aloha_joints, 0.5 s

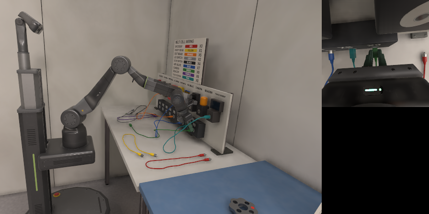R joints 22 47 58 14 48 -28, 713 -287 900, 49 0 -87, 0 -100 0, 14. Torso joints 346. Base. Camera 72 -1287 1328, 39 89 -25, 92 -38 7
[0.381, 0.824, 1.017, 0.243, 0.835, -0.497, 0.12, 0.346, 0.000, 0.000, 0.000]

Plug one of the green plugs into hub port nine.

[0.380, 0.821, 1.024, 0.252, 0.815, -0.505, 0.00, 0.346, 0.000, 0.000, 0.001]
